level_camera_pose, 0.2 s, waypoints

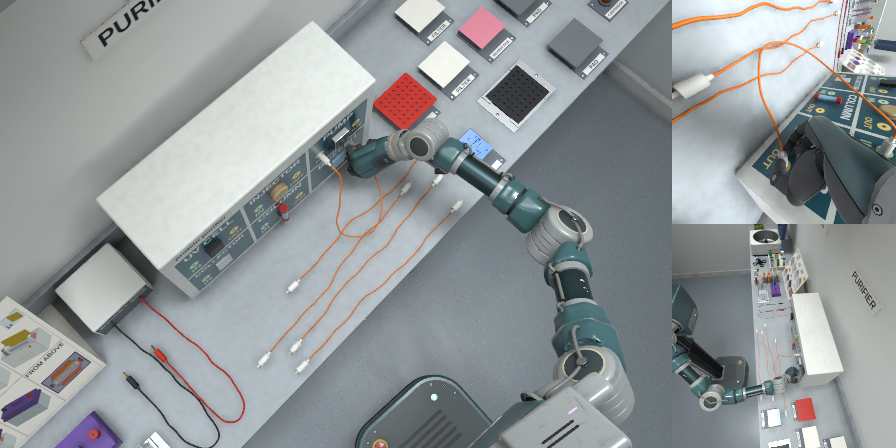R 58 1415 581, -40 67 63, -65 28 -71, 2, tips 22 34 107, 18 57 109, 7 46 62, -10 43 55, -22 42 51. Base. Camera 1483, 1 96 28, 100 -1 0
R515854395460567563435528429002t500500500i500500500m500500500r500500500l500500500 B500500500

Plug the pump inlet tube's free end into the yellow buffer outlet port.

R515854396460567563435528429000t499508495i502491495
